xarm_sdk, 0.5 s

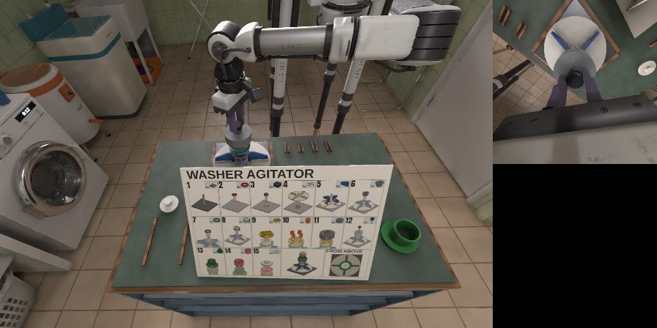R 511 -323 202, 0 1 -100, 85 -53 0, 28. Base. Camera 996 -269 627, -62 -5 -78, 0 100 -7
arm.set_servo_cartesian([511.1, -323.2, 202.1, -179.7, -0.4, 58.0])
arm.set_gripper_position(219)
base.move(0.0, 0.0, 0.0)

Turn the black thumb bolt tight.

arm.set_servo_cartesian([511.1, -323.2, 201.1, -179.8, -0.4, 32.8])
arm.set_gripper_position(3)
base.move(0.0, -0.1, 0.0)
